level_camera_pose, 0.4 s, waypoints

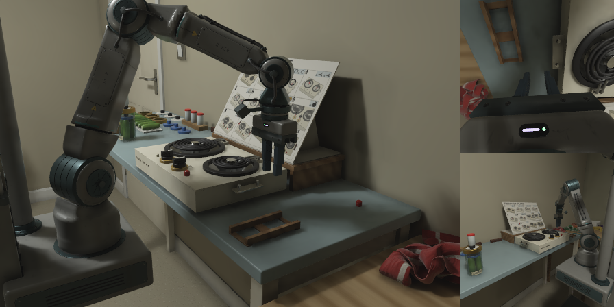R 100 304 875, -1 100 0, -54 0 84, 30. Base. Camera 412, 0 29 96, 100 0 0
R525576469499600500446500584030 B500500500

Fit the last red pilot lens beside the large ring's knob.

R562577472499600500446500584030
